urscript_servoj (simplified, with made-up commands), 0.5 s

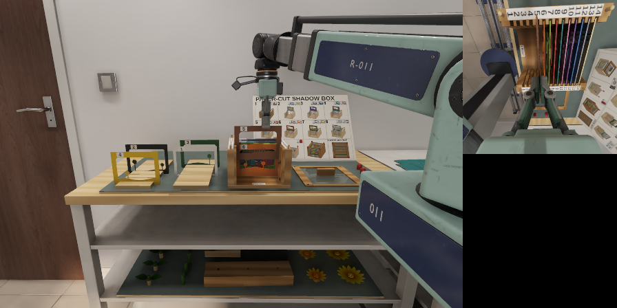R joints 68 103 54 54 0 -103 -67, 254 -514 998, 0 0 -100, -3 -100 0, 1. Torso joints 612. Base. Camera 371 268 1108, -1 -97 -25, -100 1 -1
servoj([1.1935, 1.7908, 0.054, 0.054, 0.0006, -1.7927, -1.1617])
rq_move(252)
set_torso([0.612])
set_base([0.000, 0.000, 0.0000])

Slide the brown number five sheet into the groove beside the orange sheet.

servoj([1.1932, 1.7000, 0.048, 0.048, 0.0005, -1.6998, -1.1615])
rq_move(212)
set_base([0.000, 0.000, 0.0001])
